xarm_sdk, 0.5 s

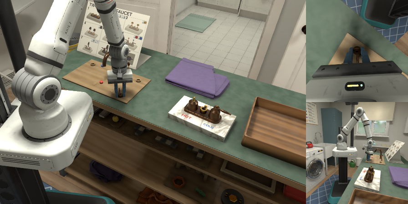R 247 347 23, 2 -6 -100, -95 -31 0, 23. Base. Camera 461 -622 753, -5 79 -61, 99 10 6
arm.set_servo_cartesian([247.0, 346.9, 22.6, 179.8, -3.4, -72.1])
arm.set_gripper_position(179)
base.move(0.0, 0.0, 0.0)

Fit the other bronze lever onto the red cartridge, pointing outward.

arm.set_servo_cartesian([271.5, 343.7, 67.8, 179.8, -2.9, -66.2])
arm.set_gripper_position(1)
base.move(0.2, 0.0, 0.0)
